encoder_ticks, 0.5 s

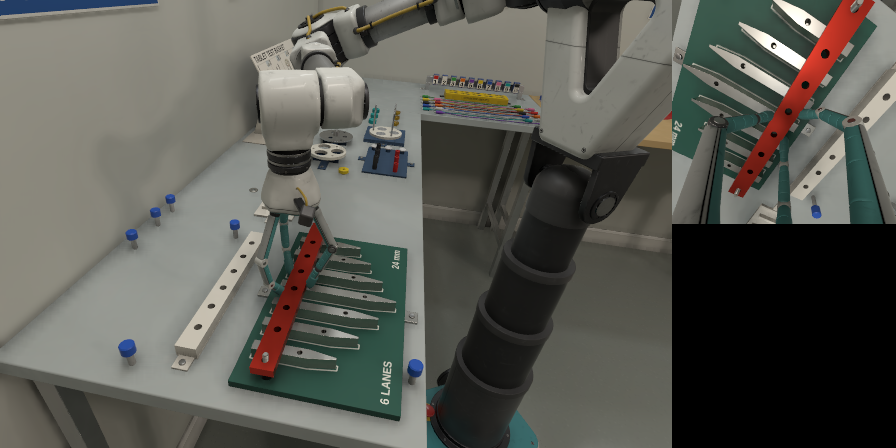R joints 60 39 -85 121 65 -89 110, 436 -78 44, -4 1 -100, 88 -47 -4, 43, tips 0 -24 201, 25 16 200, -26 15 200. Torso joints 474. Base. Camera 552 404 473, -30 -79 -54, -95 31 7
2732,2487,1076,3428,2785,1030,3297,43,0,-24,201,25,16,200,-26,15,200,474,0,0,2048

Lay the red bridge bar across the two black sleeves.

2731,2487,1076,3428,2785,1030,3296,71,0,-35,200,39,24,199,-40,24,200,474,0,0,2048
